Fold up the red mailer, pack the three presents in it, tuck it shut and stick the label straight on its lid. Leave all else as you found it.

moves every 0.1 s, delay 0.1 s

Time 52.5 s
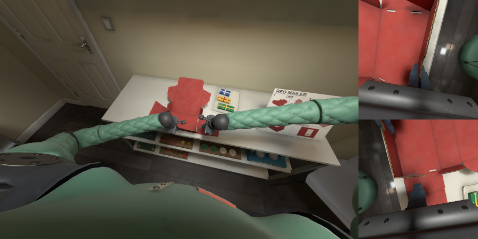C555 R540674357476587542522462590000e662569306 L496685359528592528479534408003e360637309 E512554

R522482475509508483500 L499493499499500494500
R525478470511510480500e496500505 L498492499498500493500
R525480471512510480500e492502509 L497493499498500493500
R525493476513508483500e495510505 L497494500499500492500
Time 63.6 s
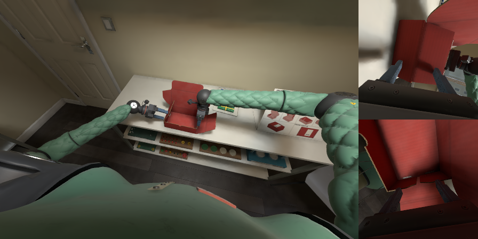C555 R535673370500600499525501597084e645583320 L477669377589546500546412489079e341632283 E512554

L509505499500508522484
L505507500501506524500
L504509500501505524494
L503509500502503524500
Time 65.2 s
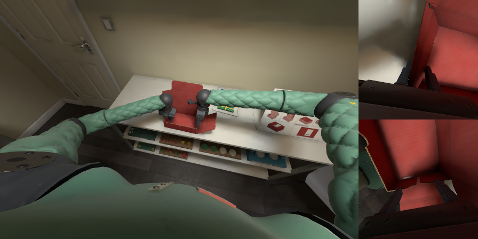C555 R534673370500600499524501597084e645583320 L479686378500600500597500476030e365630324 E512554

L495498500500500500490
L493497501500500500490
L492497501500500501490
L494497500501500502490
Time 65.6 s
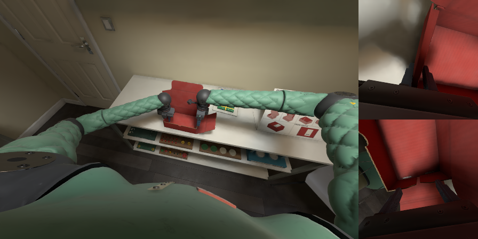C555 R534673370500600500524500597084e644583320 L477686378501600500597498475021e363629323 E512554

L496498500501500502490
L498499500500500501491
L500499500500499501493
L501499499500499501495
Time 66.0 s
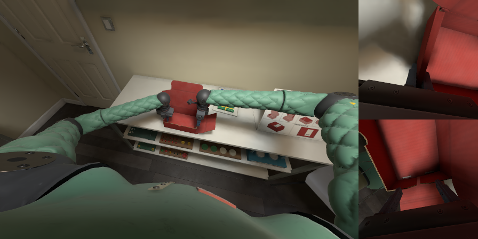C555 R534673370500600499525501597084e645583319 L476686379501600500597499475009e362628323 E512554

L501498499500500500495
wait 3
L501502499500500500505
L501506499
L501510499
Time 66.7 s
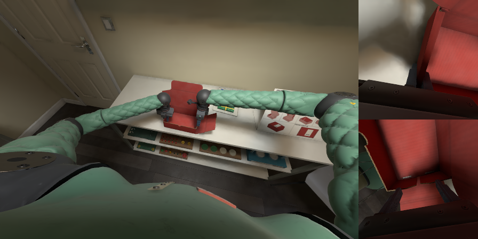C555 R534673370500600499525500597084e645584319 L476686379500600500597500475009e363628323 E512554

L501513499
L501512498
L501510498
hold
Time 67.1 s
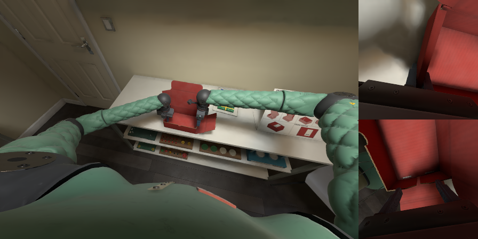C555 R534673370500600499525501597084e645584320 L476688379500600500597500475010e363629323 E512554

hold
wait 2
R499485493499506503494 L501507498500500499490
R497467487497514507480
R499458484494520511500
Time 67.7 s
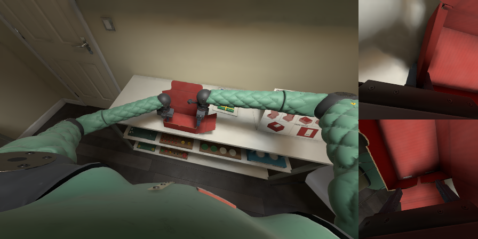C555 R534671369498600498528502596080e646584319 L476688379500600500597500475009e363629323 E512554

R501461481492524514489e527499475
R506473476491526516500e530505467
R510483470490527517489e534512457 L501506498
R515493465491526516500e536515449 L501504498
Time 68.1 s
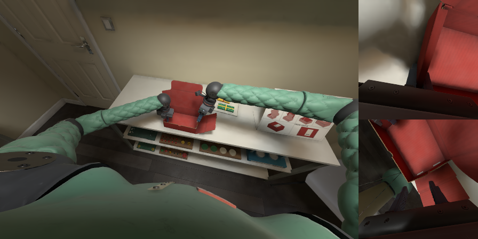C555 R534656361477597492556519580053e657583308 L475688379500600500597500475009e363629323 E512554

R518499462491526516490e537515442 L501503498
R518502461491526517500e534513438 L501502498
R518503463491526517493e530510437
R519509468491526516500e526509438
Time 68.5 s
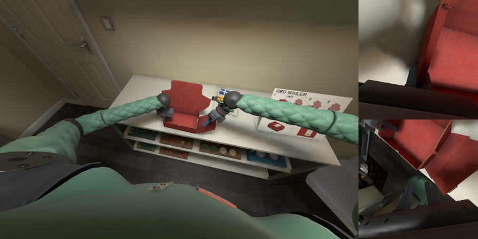C555 R540654346452588494574544550032e673588283 L475688379500600500597500475009e362629323 E512554

R519517477491525516500e520509444
R520530489491525516500
R521539500492524515496
R521544504492524515500
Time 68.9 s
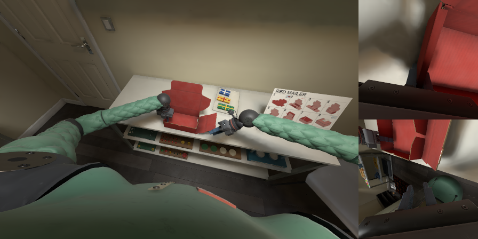C555 R549662337432573505573567513025e682592258 L475688379500600500597500475009e362629323 E512554

R521544505492524514500
R513527503495515508500
R505509501
hold
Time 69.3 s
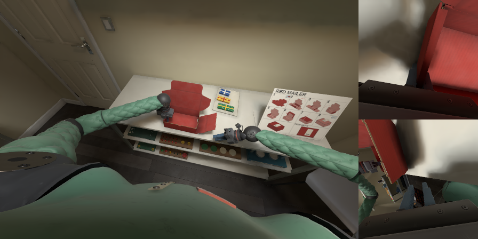C555 R557679338424561520559579484021e683598246 L475688379500600500597500475009e362629323 E512554

hold
hold
hold
R498498499
R497498500
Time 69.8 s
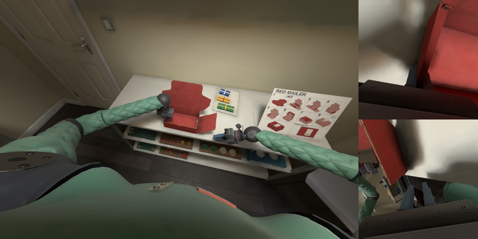C555 R557679338424561521559579484021e683598245 L475688379500600500597500475009e362629323 E512554

R497499500
hold
hold
hold
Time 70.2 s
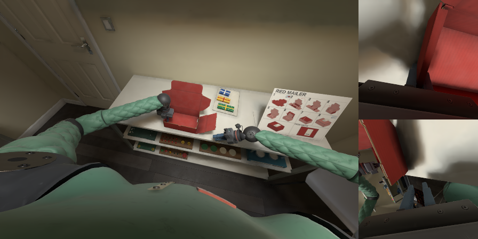C555 R557679339424561521559579484021e683598246 L475688379500600500597500475009e362629323 E512554

R505497520e496502514
R508494539500499501513e492506523
R499487539e491507525
R486482527501500503537e491508522
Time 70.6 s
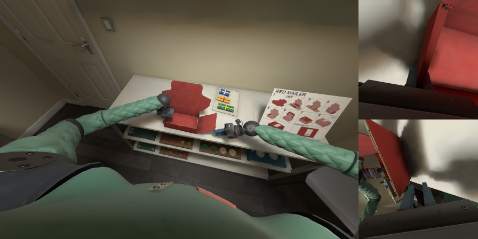C555 R559678349423561520559580485021e682599250 L475688379500600500597500475009e362629323 E512554

R473479517503500508500e489515516
R464481512504500513531e485526511
R459486512504500513500e480532514
R459492514503500510504e478531519
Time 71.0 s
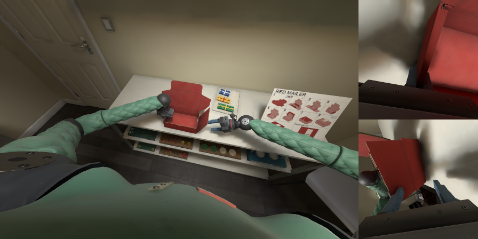C555 R547670357415549522547587488075e677605256 L475688379501600500597499475009e362629323 E512554

R462496515e480521526
R466498514500501500500e483508533
R473499511498501494500 L499502499500500500500
R479500509497500490490
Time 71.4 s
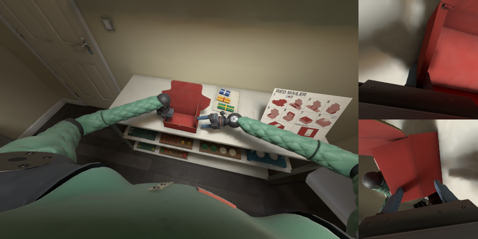C555 R532669363413544523543590489079e670612267 L475688379501600500597500476009e362629323 E512554

R486503506496500484500e489483539
R492506504495500479484e488485536
R497507502494500476500e486485536
R497508502494500476494e483487537
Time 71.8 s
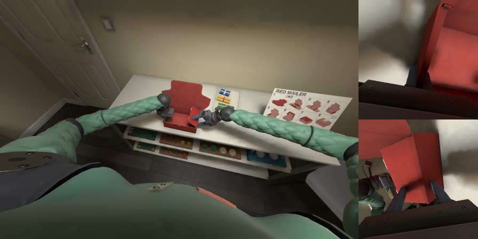C555 R527671365427566519564575484063e667604282 L475688379500600500597500476009e362629323 E512554

R499509501494501477500e480488538
R499509501494501477494
R499509501494500476500
R499509501494500476500
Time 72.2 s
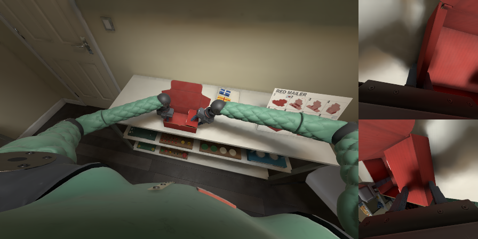C555 R527674366454588512585547478052e660598297 L475688379500600500597500476009e362629323 E512554

R500510500494500477500
R500510499494500477497e466490539
R501511498495500478500e464491537
R501514498495500481490e467496530
